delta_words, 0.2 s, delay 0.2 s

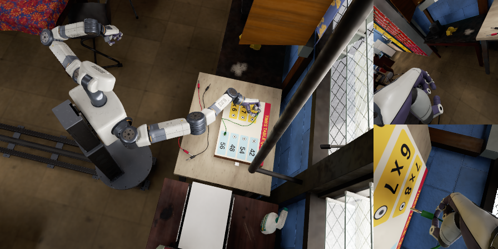R 476 1549 738, 52 43 -74, 82 -2 57, 0, tips 18 37 106, 19 53 108, 7 45 63, -10 43 56, -22 42 51. L -386 1390 1136, 0 100 0, -71 0 -70, 7, tips 17 -31 106, 18 -63 108, 6 -43 74, -10 -41 66, -22 -39 60. Base. Camera 1682, 3 92 40, 100 -3 0

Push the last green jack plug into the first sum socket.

R right 1 down 13 near 1 tipnear 2 ccw 2 open 1t500503499i500497499m500499502r500499501l501499501 L right 0 open 1t500500500i500500500m500500500l500500500 B500500500
